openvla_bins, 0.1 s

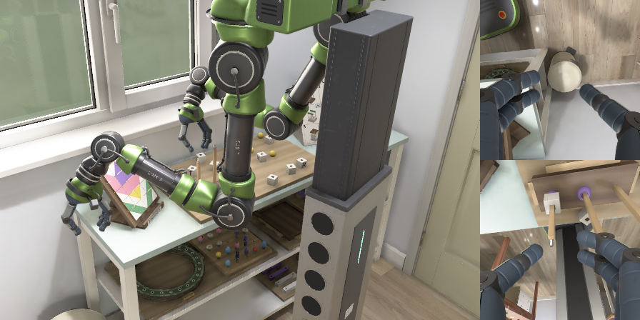R -149 -49 1792, 19 96 20, 80 -27 53, 37, tips 0 -28 145, 12 27 147, -12 26 146. L -396 176 1338, -3 87 49, -88 20 -42, 43, tips 0 31 145, 12 -30 146, -12 -30 146. Base. Camera 1075, 3 -87 -49

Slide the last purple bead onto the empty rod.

128 125 146 128 132 130 76 128 128 128 128 128 128 128 128 128 128 128 128 128 128 128 88 128 128 128 128 128 128 128 128 128 128 128 128
